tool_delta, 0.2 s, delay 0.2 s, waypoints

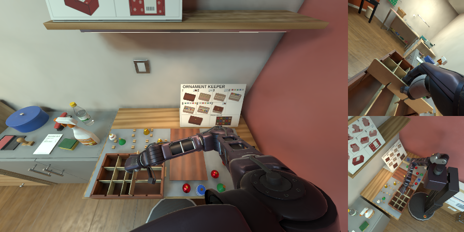R -183 577 152, -13 99 1, -99 -13 0, 0, tips 12 35 103, 20 44 105, 5 44 105, -9 36 47, -17 32 45. Base. Head -20 50. Camera 704, 0 77 64, 100 0 0

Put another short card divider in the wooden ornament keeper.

R500498513499499500500t505534478i495481489m498481488r501499500l500501500 B500500500
